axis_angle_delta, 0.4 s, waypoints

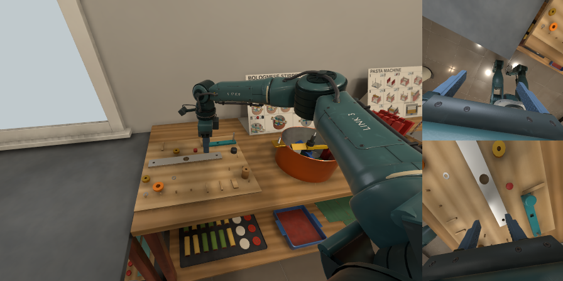R 572 -223 94, -1 -1 -100, 90 -44 -1, 54. L 291 248 310, 0 0 -100, 0 -100 0, 110. Base. Head -24 36. Camera 109 -36 477, 74 -33 -59, -41 -91 0

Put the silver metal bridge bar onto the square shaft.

right position: 3.6 7.9 -3.9; rotation: 0.02 -0.03 1.00 11.9
left position: 0.0 0.0 0.0; rotation: -0.90 0.44 -0.01 0.1
base: 0.0 0.0 0.0
head: -0.1 0.0
